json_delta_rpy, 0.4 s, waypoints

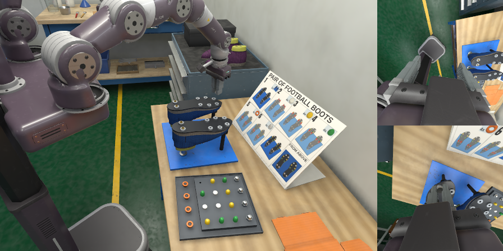R 615 -213 203, 7 0 -100, -5 -100 -1, 14. L 370 138 391, 0 0 -100, 57 -82 0, 94. Base. Camera -140 -749 724, 58 53 -62, 69 -72 3

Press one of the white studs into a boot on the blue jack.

{"right": {"position": {"x": -5.1, "y": 2.9, "z": -2.4}, "grip": 0.00}, "left": {"position": {"x": 0.3, "y": 0.2, "z": -0.2}}, "base": {"forward": 0.1, "left": 0.0, "turn_left": 0.0}}
